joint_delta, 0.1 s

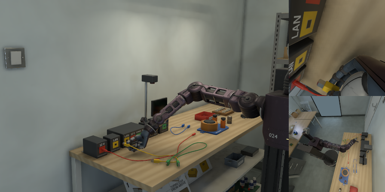R joints 46 100 -81 86 -43 8 -39, 423 -610 59, 98 -20 -4, -4 1 -100, 8, tips 12 29 105, 20 49 106, 5 50 105, -9 36 47, -18 35 42. Torso joints 572. Base. Camera 1312 395 574, -69 -70 -20, -71 70 1

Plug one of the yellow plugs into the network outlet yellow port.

R608462417385600585392492t502513496i499493498m500495498r500499500l501499501 B500500500
